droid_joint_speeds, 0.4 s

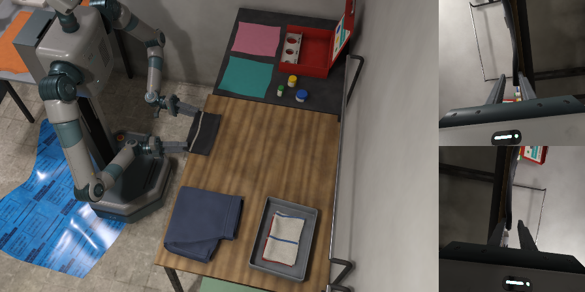R joints 19 37 -88 108 -78 -72 19, 500 -113 817, 98 20 5, -6 0 100, 33. L joints 16 35 -83 107 -79 -69 17, 500 96 816, 98 -21 5, 5 0 -100, 36. Torso joints 760. Base. Camera 923 -1089 2436, -14 53 -84, 97 22 -2

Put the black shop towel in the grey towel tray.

[0.00, 0.00, 0.00, -0.01, 0.00, 0.00, 0.00, 0.78, 0.00, 0.00, 0.00, 0.02, 0.03, 0.01, -0.02, 0.78, 0.000, 0.000, 0.000, 0.000]
